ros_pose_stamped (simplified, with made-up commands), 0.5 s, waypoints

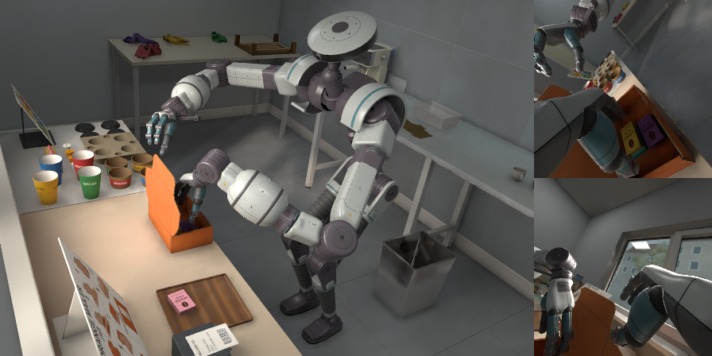R 749 -158 1025, 45 66 -60, 50 37 78, 60, tips 21 18 153, 30 98 154, 6 99 155. L 727 33 868, 26 0 -97, 0 100 0, 90, tips 21 -3 153, 30 -113 155, 6 -112 155. Base. Camera 1297 1310 1784, -50 -72 -48, -85 52 11
right_pose: {position: {x: 0.7485, y: -0.1582, z: 1.0255}, orientation: {x: 0.350, y: 0.825, z: 0.436, w: 0.087}}
right_gripper: {position: 0.0601}
right_thumb: {thumb_x: 0.0211, thumb_y: 0.0180, thumb_z: 0.1533}
right_index: {index_x: 0.0295, index_y: 0.0984, index_z: 0.1545}
right_middle: {middle_x: 0.0057, middle_y: 0.0985, middle_z: 0.1545}
left_pose: {position: {x: 0.7266, y: 0.0332, z: 0.8678}, orientation: {x: -0.001, y: 0.991, z: -0.001, w: 0.131}}
left_gripper: {position: 0.0896}
left_thumb: {thumb_x: 0.0211, thumb_y: -0.0028, thumb_z: 0.1533}
left_index: {index_x: 0.0301, index_y: -0.1132, index_z: 0.1545}
left_middle: {middle_x: 0.0058, middle_y: -0.1124, middle_z: 0.1546}
base: {forward: 0.0000, left: 0.0000, turn_left: 0.000}

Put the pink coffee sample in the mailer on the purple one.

right_pose: {position: {x: 0.7488, y: -0.1576, z: 1.0254}, orientation: {x: 0.350, y: 0.825, z: 0.436, w: 0.087}}
right_thumb: {thumb_x: 0.0212, thumb_y: 0.0178, thumb_z: 0.1533}
right_index: {index_x: 0.0295, index_y: 0.0986, index_z: 0.1545}
right_middle: {middle_x: 0.0055, middle_y: 0.0978, middle_z: 0.1546}
left_pose: {position: {x: 0.7186, y: 0.1903, z: 0.8740}, orientation: {x: -0.015, y: 0.994, z: 0.000, w: 0.107}}
left_gripper: {position: 0.0895}
left_thumb: {thumb_x: 0.0211, thumb_y: -0.0025, thumb_z: 0.1533}
left_index: {index_x: 0.0300, index_y: -0.1139, index_z: 0.1544}
left_middle: {middle_x: 0.0058, middle_y: -0.1125, middle_z: 0.1546}
